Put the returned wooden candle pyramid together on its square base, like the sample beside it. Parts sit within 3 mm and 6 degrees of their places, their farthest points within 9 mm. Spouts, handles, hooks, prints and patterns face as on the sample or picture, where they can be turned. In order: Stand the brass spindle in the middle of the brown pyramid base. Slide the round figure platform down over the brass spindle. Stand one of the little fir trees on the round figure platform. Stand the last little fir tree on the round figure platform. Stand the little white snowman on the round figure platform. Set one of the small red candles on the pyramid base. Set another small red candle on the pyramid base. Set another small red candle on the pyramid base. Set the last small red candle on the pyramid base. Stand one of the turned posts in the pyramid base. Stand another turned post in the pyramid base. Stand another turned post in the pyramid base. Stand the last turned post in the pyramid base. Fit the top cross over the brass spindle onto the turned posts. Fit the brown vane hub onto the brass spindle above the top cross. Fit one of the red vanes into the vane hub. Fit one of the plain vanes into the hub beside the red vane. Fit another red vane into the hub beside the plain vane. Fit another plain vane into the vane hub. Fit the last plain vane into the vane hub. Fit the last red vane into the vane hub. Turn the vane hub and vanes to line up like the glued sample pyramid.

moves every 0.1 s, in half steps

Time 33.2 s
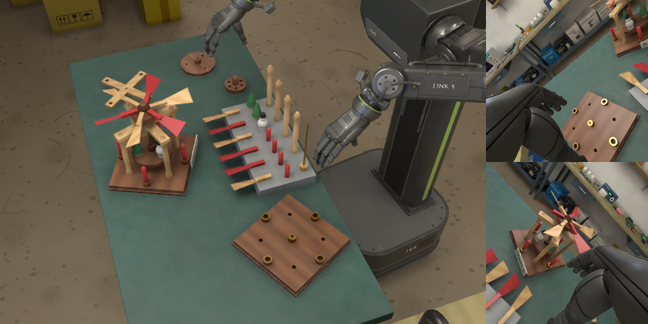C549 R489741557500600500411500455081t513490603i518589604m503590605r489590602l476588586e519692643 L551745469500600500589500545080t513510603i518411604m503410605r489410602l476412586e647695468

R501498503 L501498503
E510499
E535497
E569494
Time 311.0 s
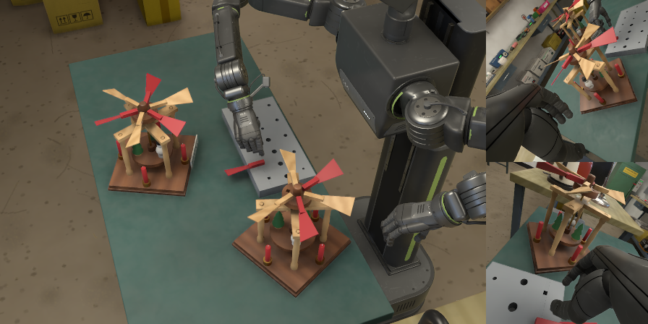C549 R510782503529596502512498401013t513522604i512557605m506536562r491534556l482533550e493722598 L580744411500600500596500473036t512485604i518437605m503436605r490436602l477434592e665709438

R494560523502458507500
R495550517502466507500
R496536514501474504500
R498520508
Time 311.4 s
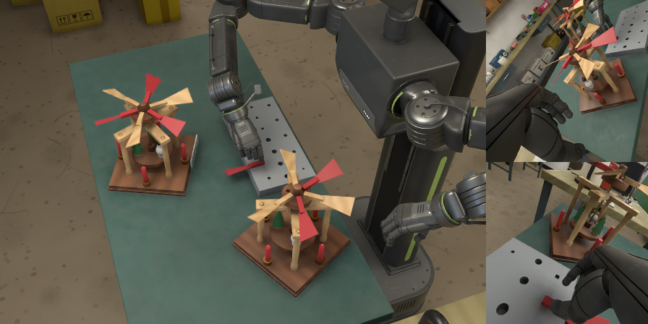C549 R509790506526596508532500405013t513522604i512557605m506536562r491534556l482533550e492729596 L580744411500600500596500473036t512485604i518437605m503436605r490436602l477434592e665709438

R501508504499494502500
hold
R501500502
hold
R501502502
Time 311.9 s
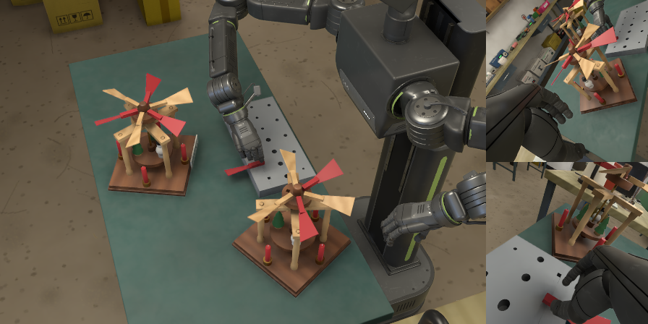C549 R509791506525596508533500406013t513522604i512557605m506536562r491534556l482533550e492730595 L580744411500600500596500473036t512485604i518437605m503436605r490436602l477434592e665709438

R503514503
R509530506t499502500i500498500
R511538507t499504500i500496500
R511538507t500504500
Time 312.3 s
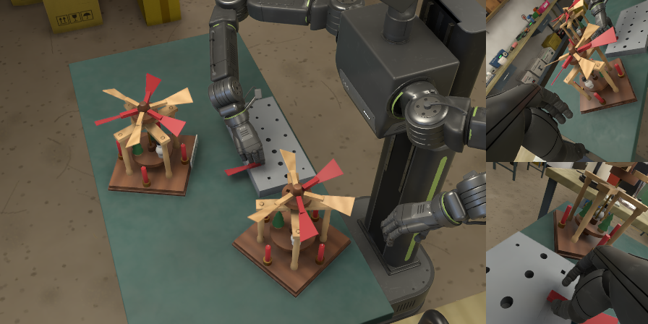C549 R510794507525596509533500406011t513522604i512557605m506536562r491534556l482533550e492732595 L580744411500600500596500473036t512485604i518437605m503436605r490436602l477434592e665709438

R507524504t500504500i500496500
Rt500504500i500496500
Rt500504500i500495500
R501500502t500504500i501495500
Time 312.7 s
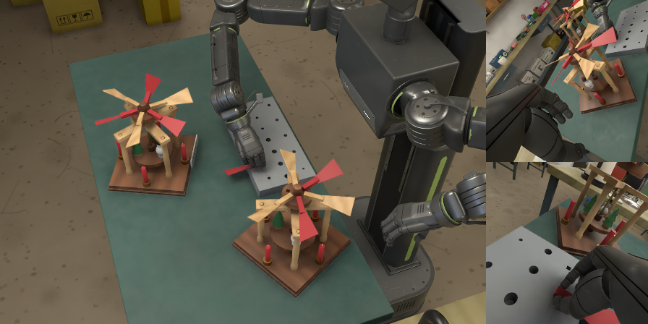C549 R510798507525596509533500406004t512527604i513552605m506536562r491534556l482533550e492734595 L580744411500600500596500473036t512485604i518437605m503436605r490436602l477434592e665709438

Rt500504500i501495500
Rt500502499i500497499
Rt501507497i501493497m500500498r500500498l500500499
R499496502t501509497i501492497m500500497l500500498
